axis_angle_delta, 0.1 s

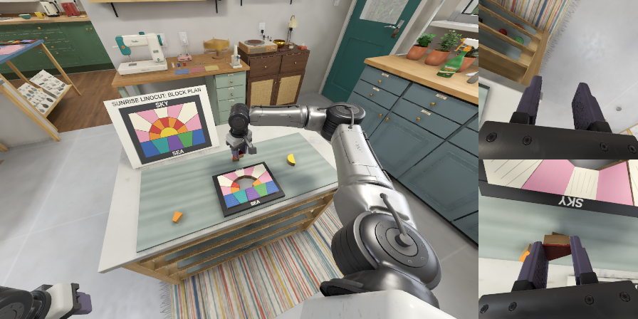R 445 -494 835, 1 0 -100, 37 93 0, 32. L 520 132 821, 0 0 -100, 35 94 1, 42. Base. Head -60 47. Camera 199 -69 1321, 34 -59 -74, -87 -50 0

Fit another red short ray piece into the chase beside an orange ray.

right position: -4.2 2.9 -0.3; rotation: 0.06 0.08 1.00 6.0; gripper: 2.6
left position: 0.0 0.0 0.0
base: 0.0 0.0 0.0
head: 0.2 0.0
